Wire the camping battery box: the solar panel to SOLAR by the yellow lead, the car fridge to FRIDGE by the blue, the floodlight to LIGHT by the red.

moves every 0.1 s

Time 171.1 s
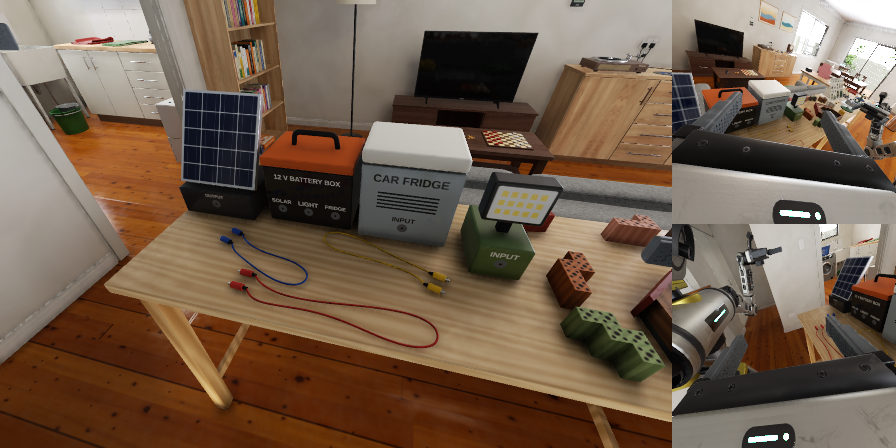C539 R551535274406507534534505594110e595595222 L431506317581507558558495419110e384571263

hold
B505500500
B518500500
B533500500
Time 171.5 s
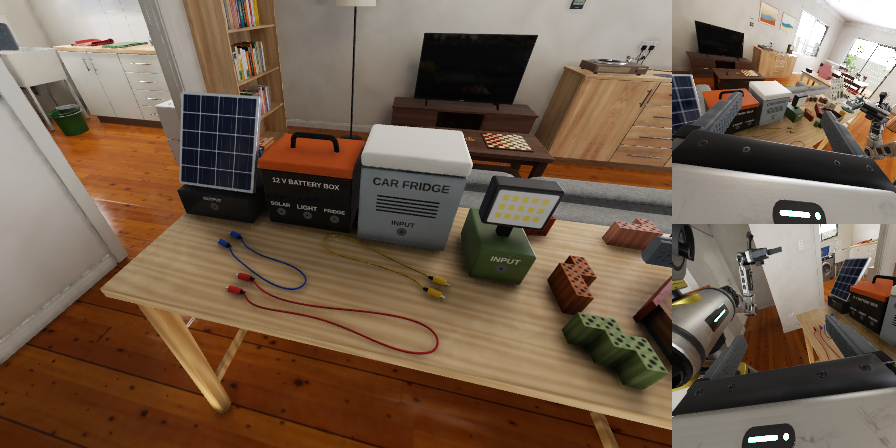C538 R551535274406507534534505594110e595595221 L431506317581507558558495419110e383571262

B542500499
B539500499
B526500500
hold
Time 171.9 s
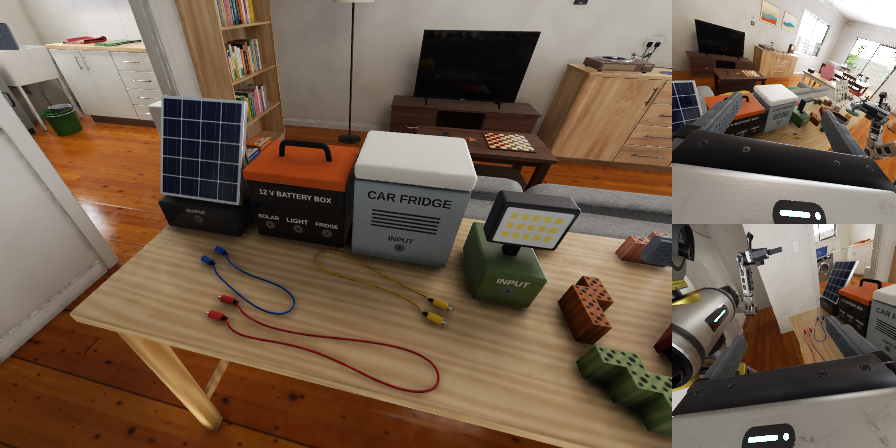C539 R551535274406507534534505594110e595595221 L431507317581507558558495419110e383571262

hold
hold
hold
hold
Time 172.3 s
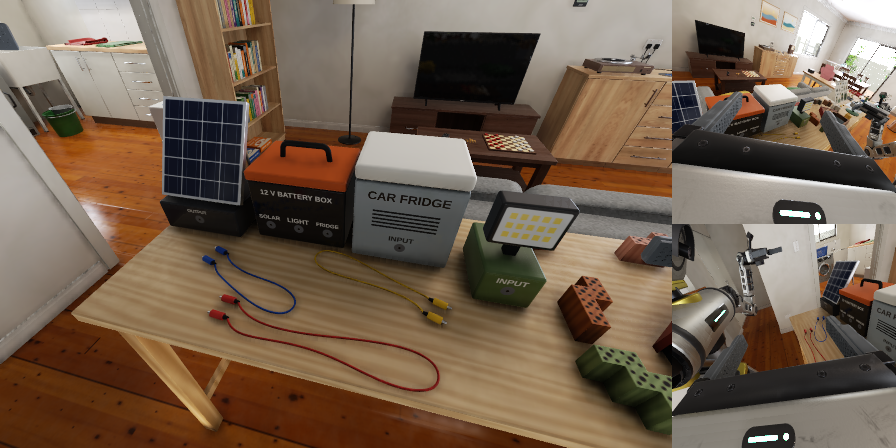C539 R551535274406507534534505594110e595595222 L431506317581507558558495419110e384571263

hold
L511509502500502502496
L524518504500505504491
L534525506499508505500
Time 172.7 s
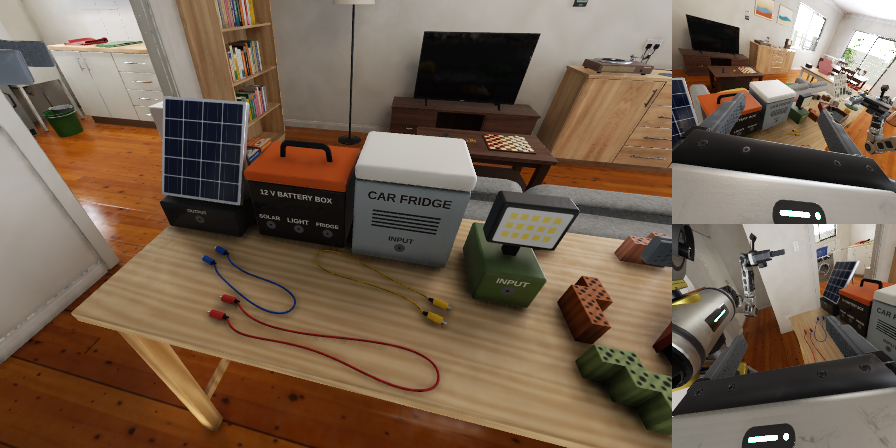C539 R551535274406507534534505594110e595595222 L438511318584510553554497416101e384572263

L538529507499509506494
L540532507500509507500
L540532507500509507495
L540532507499509507500
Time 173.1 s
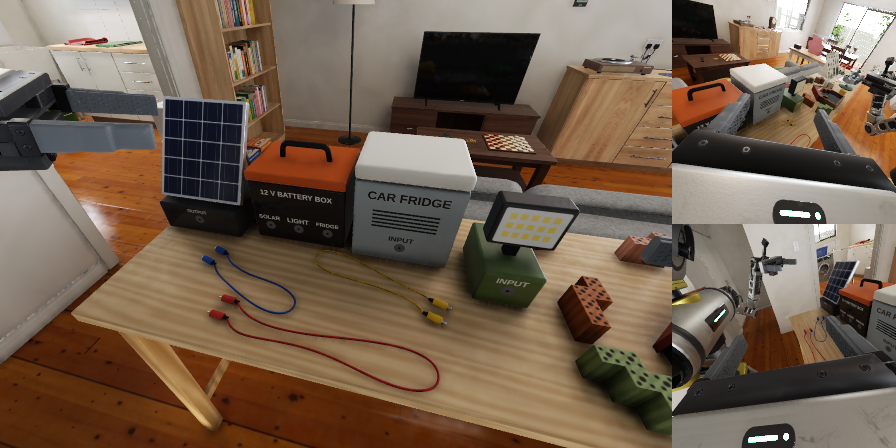C539 R551535274406507534534505594110e595595222 L456525322589520541542501409090e385574263

L540532507499509507494
L540532507500508507500
L540532507500508507495
L541531507500509506500
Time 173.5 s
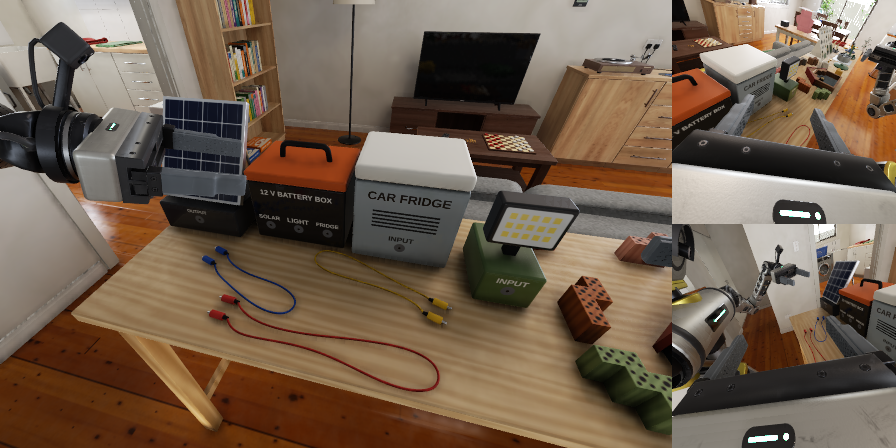C539 R551535274406507534534505594110e595595222 L474539325591529529529504404079e383568267

L539532507500509506494e502483525
L538532508499509507500e513496532
L539531508499508507495e524509536
L540531508500508507500
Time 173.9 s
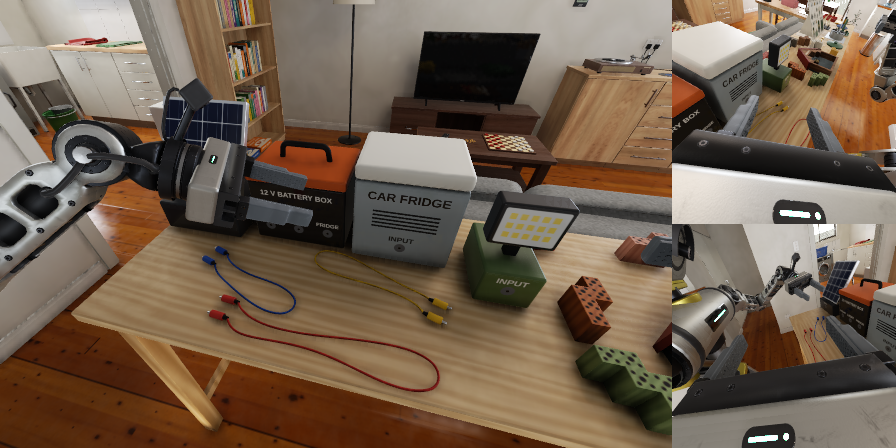C539 R551535274406507534534505594110e595595222 L491553328591538516515505401068e388566280

L540532507500509507494
L539532507500509507500
L539532508500509507494
L539531508499509507500
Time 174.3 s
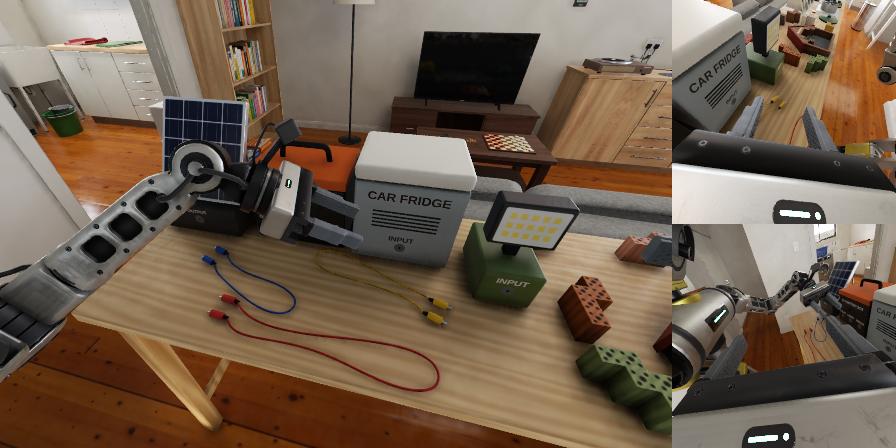C539 R551535274406507534534505594110e595595223 L509567331588548503500505400056e404573293

L540531508499508507495
L539532508500508507500
L539532507500509507494
L539531508500509507500
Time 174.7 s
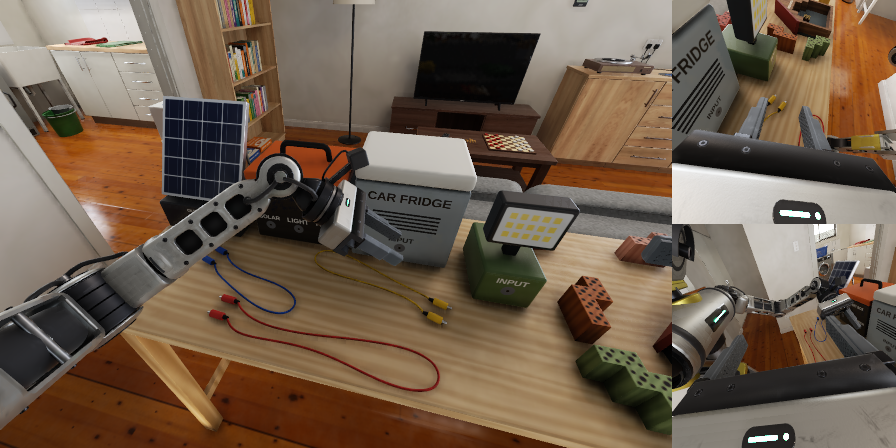C539 R551535274406507534534505594110e595595223 L526581334582556490486504401045e422576302

L538531508500508507495
L538531508500508507500
L537531508500508507496
L533531507500507506500
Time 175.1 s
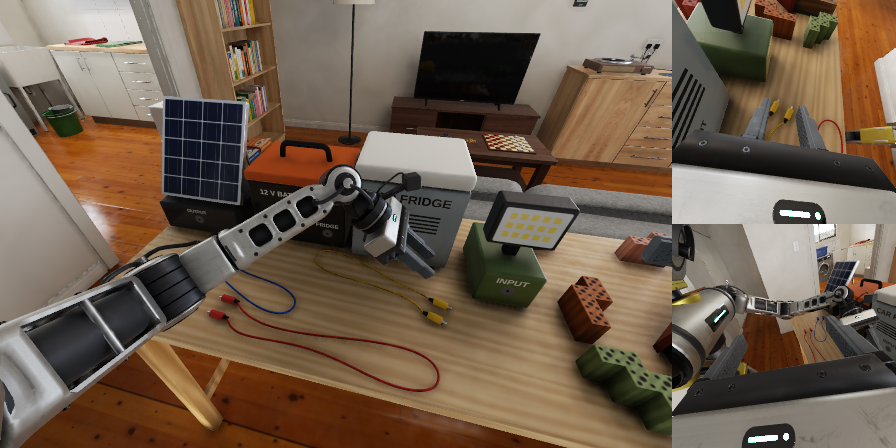C539 R551535274406507534534505594110e595595222 L541593337575564481474502403036e442575308

L526530505500506505500
L514528503
L504524502
L499514501
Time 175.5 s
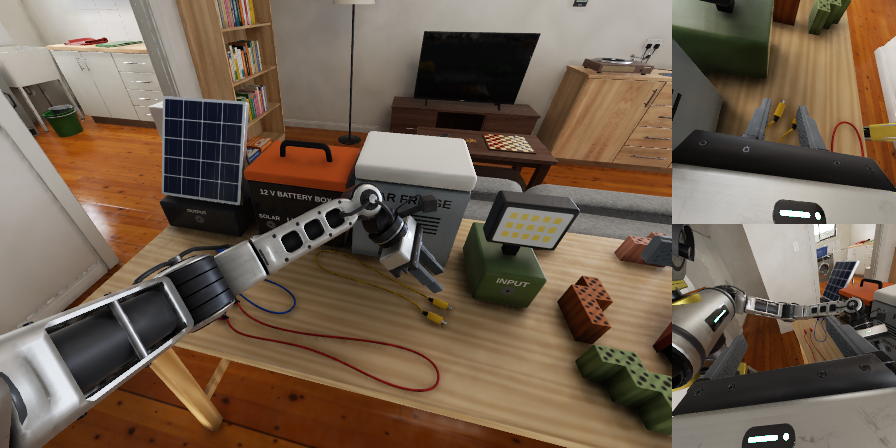C539 R551535274406507534534505594110e595595222 L548606339571567477469500405036e452575307

L500504501
L500500501500500500500
hold
hold
hold
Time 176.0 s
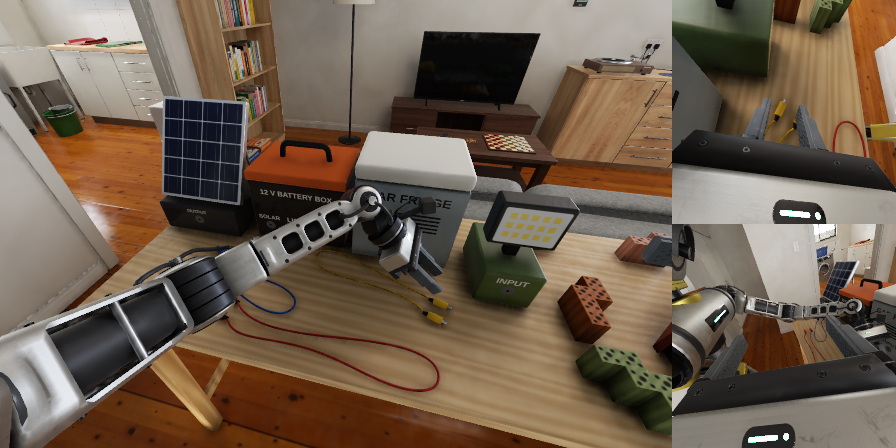C539 R551535274406507534534505594110e595595223 L548607339571567477469500405036e452575307

L505509498500501500497
L510519497500502500500
L511523496500502500500
L509522497500502501500
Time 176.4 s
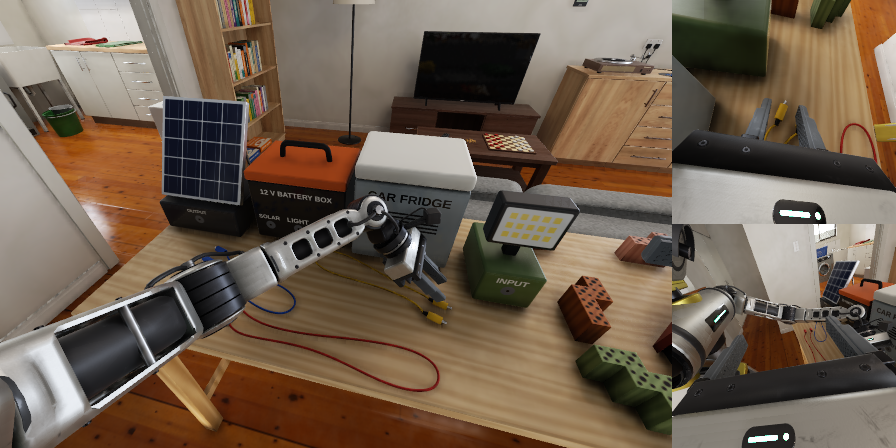C539 R551535274406507534534505594110e595595222 L551613338570567475466500406033e456576306

L505519499500501501497
L502515500
L500509500
L500503500
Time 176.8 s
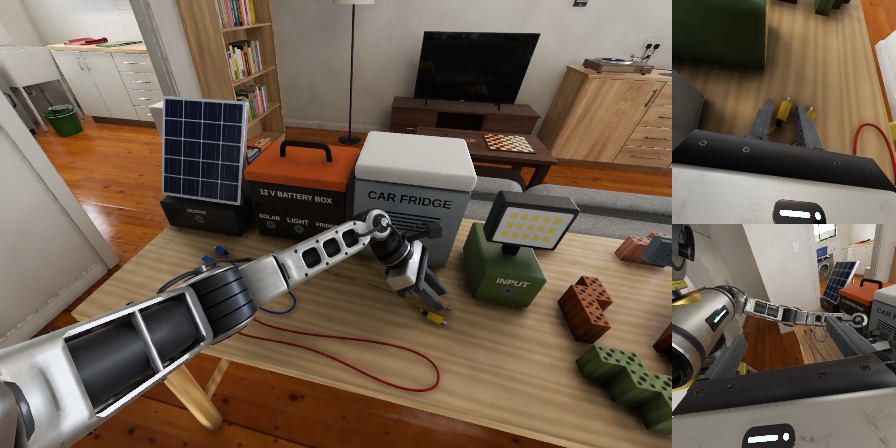C539 R551535274406507534534505594110e595595223 L552619337569567474465500406030e460577305

hold
hold
L500501500
L500503500
L500505500
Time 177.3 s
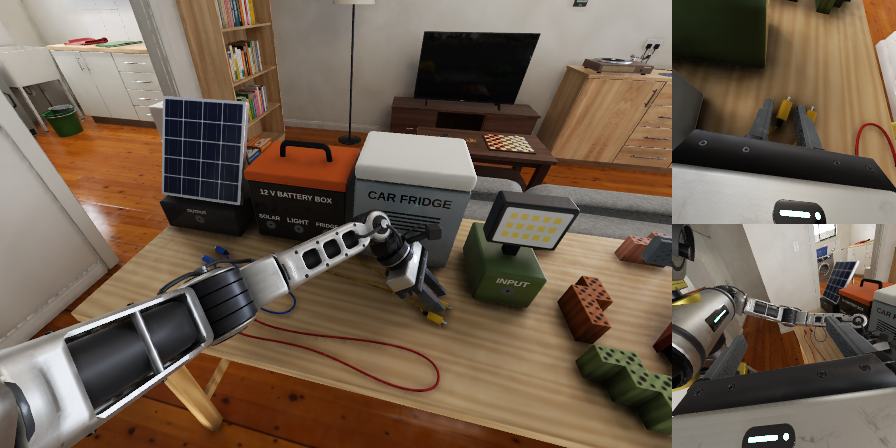C539 R551535274406507534534505594110e595595223 L552620337569567474466500406030e460577305

L500505500
L500505500500500499500
L500505500
L500500500
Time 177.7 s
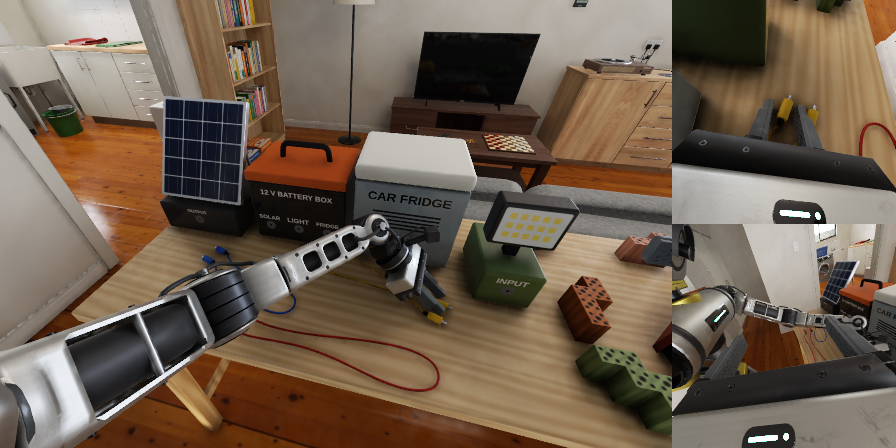C539 R551535274406507534534505594110e595595223 L553622338570566474466500406030e460578304

hold
hold
hold
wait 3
L500499500500500501470
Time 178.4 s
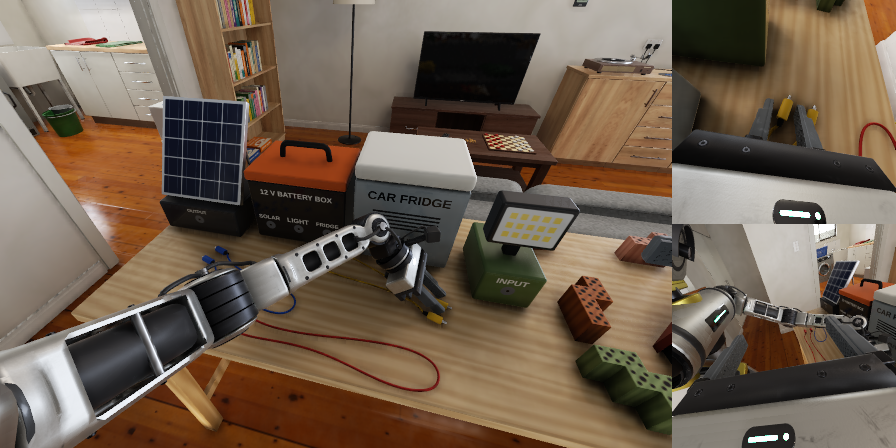C539 R551535274406507534534505594110e595595223 L552622337570567474466500406030e460578304

hold
hold
hold
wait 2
L499486500
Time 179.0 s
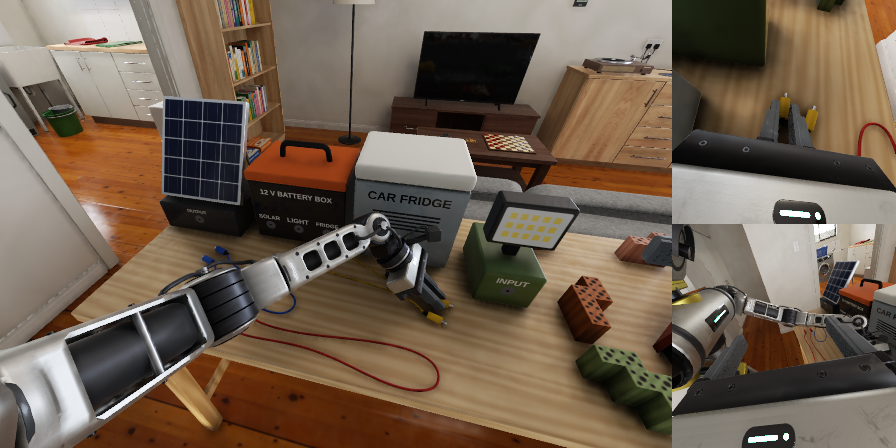C539 R551535274406507534534505594110e595595223 L552621337569567474466500406014e460577304

L497473501500499500500
L487473505501494500500
L475481509500488500500
L467489512499484499500
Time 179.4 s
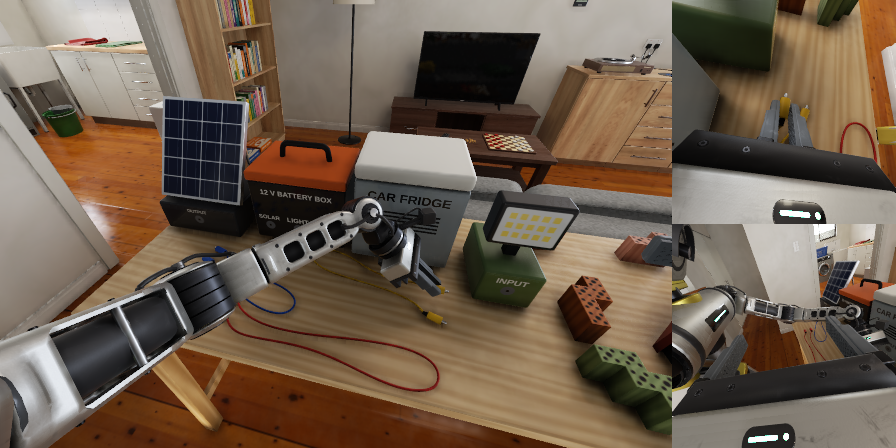C539 R551535274406507534534505594110e595595223 L547611340571568482475500403014e450577306

L465496513500482499500
L465500513500482500500
L464500513500482500500
L464500513500482500500
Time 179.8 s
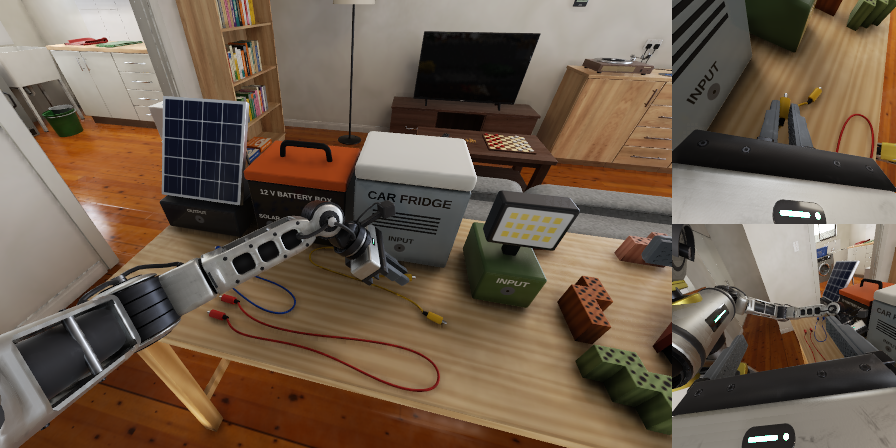C539 R551535274406507534534505594110e595595223 L533610345574567499499500400014e431580302

L464500513500482499500
L464500513500482499500e470504485
L463500513500482500500e473503485
L463500513500482500500
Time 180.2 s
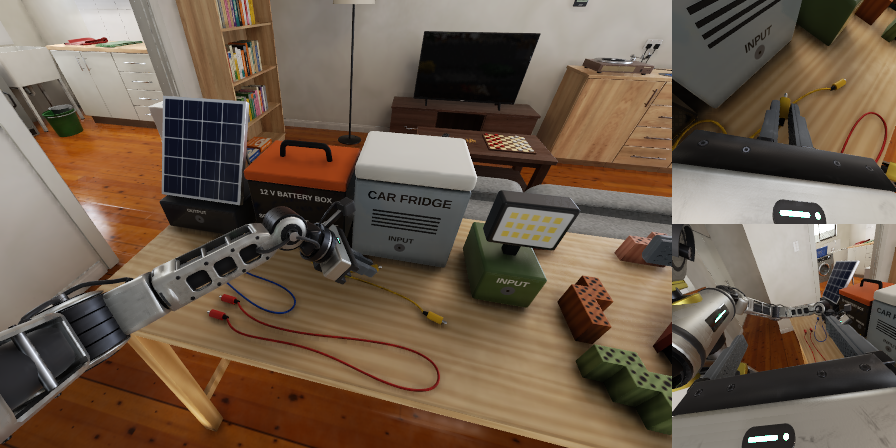C539 R551535274406507534534505594110e595595223 L515610351571567522530500405014e418581296

L463500513500482500500
L463500513500482500500
L462500513500482500500
L462500513500482500500
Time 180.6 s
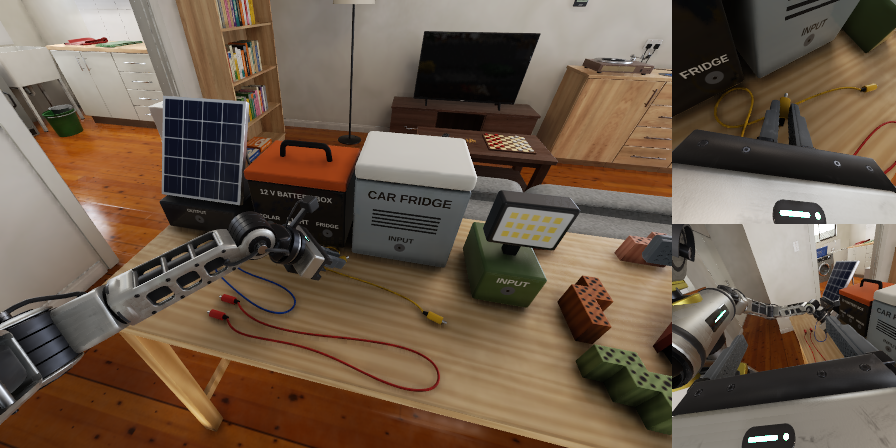C539 R551535274406507534534505594110e595595223 L498610356562566541555500416014e407580289

L462500512500482500500
L462500512500482500500
L462500512500482500500
L461500512500482500500
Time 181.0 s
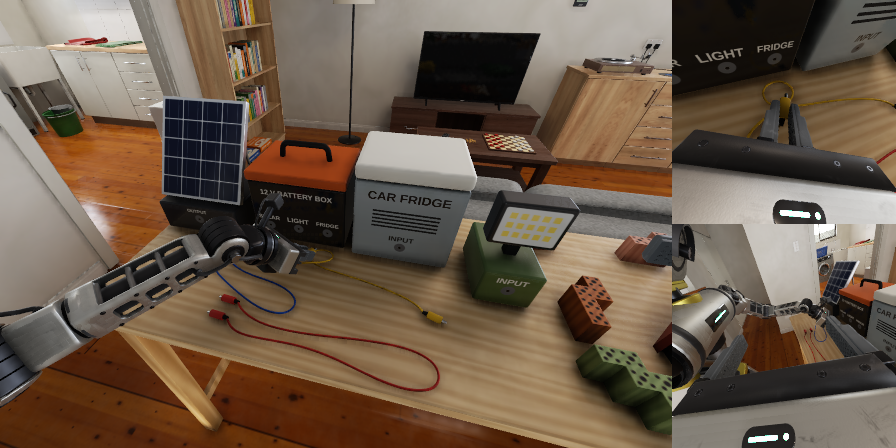C539 R551535274406507534534505594110e595595223 L483609361551566555573500432014e400579283

L461500512500482500500
L461500512500482500500
L461500512500482501500
L462500511500482501500
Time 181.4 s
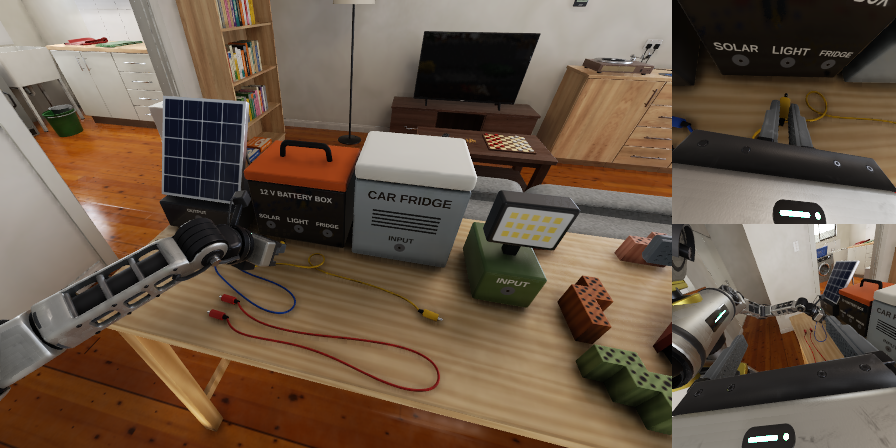C539 R551535274406507534534505594110e595595223 L464609367532566568590500457014e396579278

L465500511500483500500
L474503517500487500500
L486506523500492500500
L497506524500496500500
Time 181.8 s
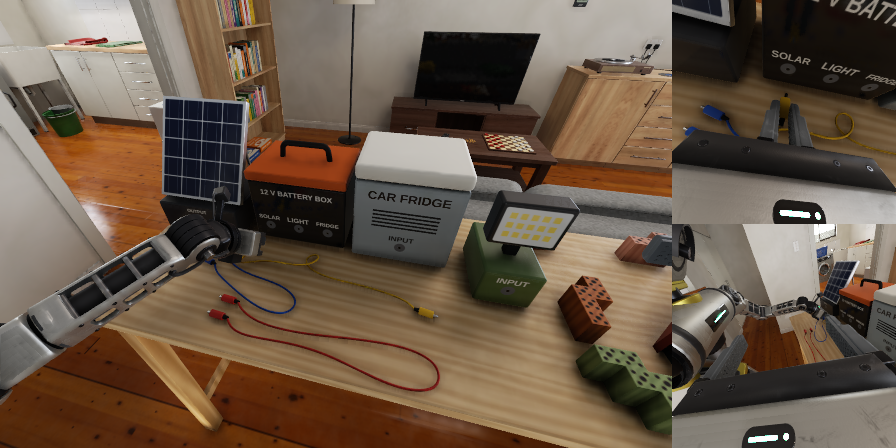C539 R551535274406507534534505594110e595595223 L452610373519566572597500475014e397580278

L503505521
L504503513
hold
hold
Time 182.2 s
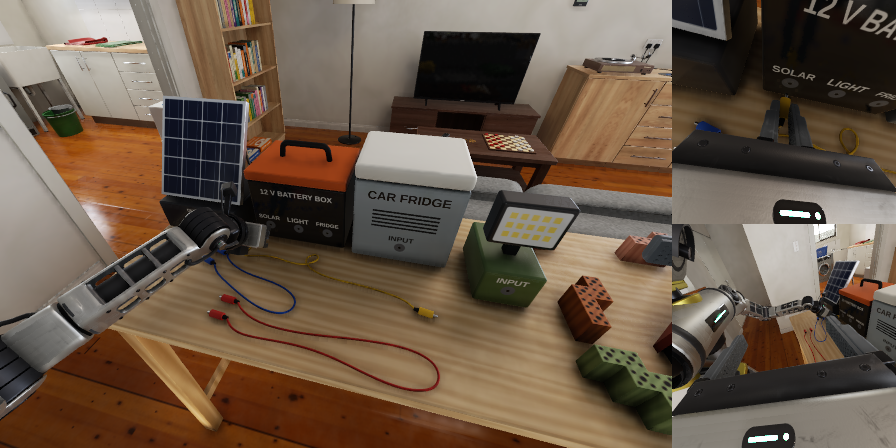C539 R551535274406507534534505594110e595595223 L453612380517566573597500477014e402582282

hold
hold
hold
L501500502499500500500
L502500504
